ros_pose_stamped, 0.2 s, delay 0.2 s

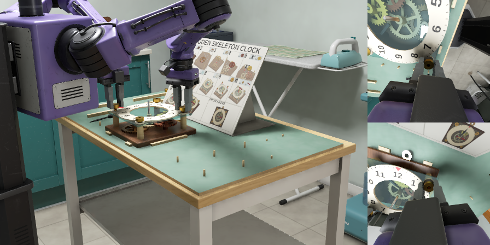R 443 -171 100, 0 0 -100, 30 -95 0, 26. L 318 17 104, 0 0 -100, -98 18 0, 26. Base. Camera -593 -1187 501, 68 67 -30, 69 -72 -2
right_pose: {position: {x: 0.4435, y: -0.1706, z: 0.1002}, orientation: {x: -0.989, y: -0.151, z: 0.001, w: 0.000}}
right_gripper: {position: 0.0256}
left_pose: {position: {x: 0.3178, y: 0.0168, z: 0.1037}, orientation: {x: 0.639, y: -0.769, z: 0.002, w: 0.000}}
left_gripper: {position: 0.0257}
base: {forward: 0.0000, left: 0.0000, turn_left: 0.000}

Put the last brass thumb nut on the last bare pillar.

right_pose: {position: {x: 0.4439, y: -0.1705, z: 0.1000}, orientation: {x: -0.989, y: -0.151, z: 0.000, w: 0.000}}
right_gripper: {position: 0.0000}
left_pose: {position: {x: 0.3180, y: 0.0167, z: 0.1005}, orientation: {x: 0.639, y: -0.769, z: 0.002, w: 0.001}}
left_gripper: {position: 0.0000}
